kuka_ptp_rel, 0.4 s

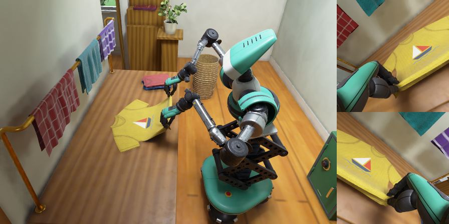R joints -23 132 50 131 71 -65 89, 507 -138 921, 10 0 -100, 99 -8 10, 0, tips 14 38 125, 23 50 126, 2 48 126, -13 47 121, -28 49 109. L joints 92 59 -63 127 58 -85 58, 528 155 920, 8 0 -100, -99 9 -8, 0, tips 14 -39 125, 24 -50 126, 4 -51 126, -12 -47 122, -27 -48 109. Torso joints 136. Base. Camera 571 1162 1737, -4 -81 -59, -100 3 2

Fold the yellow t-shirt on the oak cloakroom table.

R: PTP_REL {A1 4.63, A2 -1.06, A3 2.16, A4 0.56, A5 3.75, A6 -2.30, A7 -2.30}
L: PTP_REL {A1 2.86, A2 -0.27, A3 3.24, A4 0.96, A5 2.11, A6 -2.77, A7 -0.39}
